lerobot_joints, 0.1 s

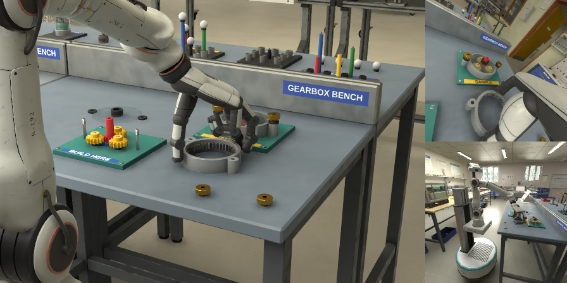R joints -13 -6 120 -52 51 55, 571 38 30, 1 -1 -100, 85 -53 2, 126, tips 22 -6 176, 34 140 180, 9 143 178, -14 57 93, -31 56 84. Torso joints 328. Base. Camera -458 -687 536, 76 53 -36, 57 -82 0
{"j1.pos": -13.4, "j2.pos": -5.9, "j3.pos": 120.4, "j4.pos": -52.4, "j5.pos": 50.9, "j6.pos": 55.4, "grip.pos": 93, "thumb_x.pos": 21.7, "thumb_y.pos": -5.9, "thumb_z.pos": 176.1, "index_x.pos": 33.5, "index_y.pos": 140.4, "index_z.pos": 179.5, "middle_x.pos": 8.7, "middle_y.pos": 142.8, "middle_z.pos": 177.8, "ring_x.pos": -14.2, "ring_y.pos": 56.9, "ring_z.pos": 93.5, "little_x.pos": -30.7, "little_y.pos": 56.0, "little_z.pos": 84.3, "t1.pos": 327.7, "forward.pos": 0.0, "left.pos": 0.0, "turn_left.pos": 0.0}

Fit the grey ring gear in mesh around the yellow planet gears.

{"j1.pos": -13.4, "j2.pos": -5.8, "j3.pos": 120.3, "j4.pos": -52.3, "j5.pos": 50.9, "j6.pos": 55.2, "grip.pos": 92, "thumb_x.pos": 21.7, "thumb_y.pos": -6.2, "thumb_z.pos": 176.2, "index_x.pos": 34.0, "index_y.pos": 146.2, "index_z.pos": 177.6, "middle_x.pos": 8.7, "middle_y.pos": 137.8, "middle_z.pos": 177.8, "ring_x.pos": -14.3, "ring_y.pos": 57.7, "ring_z.pos": 93.0, "little_x.pos": -30.4, "little_y.pos": 56.0, "little_z.pos": 84.4, "t1.pos": 327.8, "forward.pos": 0.0, "left.pos": 0.1, "turn_left.pos": 0.0}
